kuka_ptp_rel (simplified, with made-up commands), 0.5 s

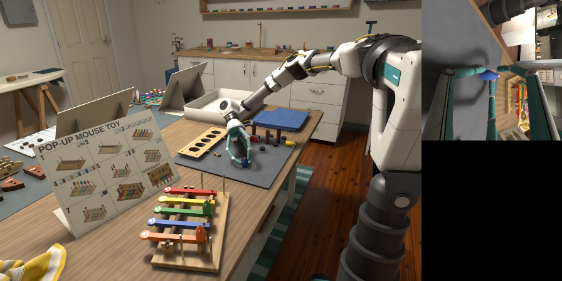R joints 74 61 -116 64 -27 87 84, 423 -292 39, -38 78 -50, 44 63 64, 33, tips 0 -23 199, 19 11 199, -20 12 200. Torso joints 337. Base. Camera 313 690 612, 23 -87 -44, -97 -23 -4

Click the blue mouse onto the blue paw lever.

PTP_REL {A1 0.06, A2 0.09, A3 0.03, A4 0.24, A5 -0.05, A6 -0.10, A7 0.13}
GRIP(37.1)
SET_index({index_x 1.2, index_y 1.0, index_z 0.1})
SET_middle({middle_x -1.2, middle_y 1.1, middle_z 0.0})
